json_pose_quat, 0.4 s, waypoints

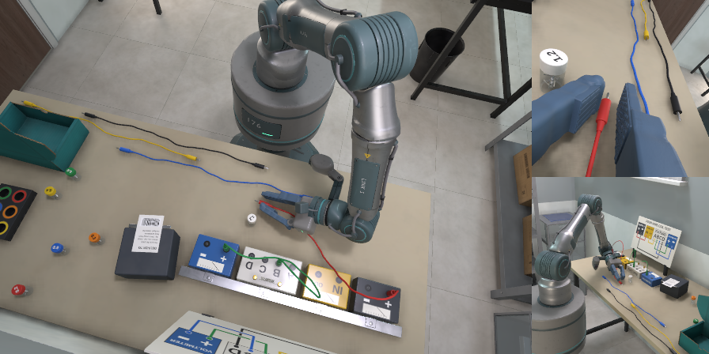R 423 151 36, 5 -92 -39, -99 -11 13, 17. Base. Camera 712 258 830, -39 -16 -91, -45 89 4
{"arm": {"position": [0.423, 0.151, 0.036], "rotation": [0.408, 0.644, -0.530, 0.372], "gripper": 0.017}, "base": [0.000, 0.000, 0.000]}

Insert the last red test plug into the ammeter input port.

{"arm": {"position": [0.424, 0.151, 0.016], "rotation": [0.407, 0.644, -0.530, 0.372]}}
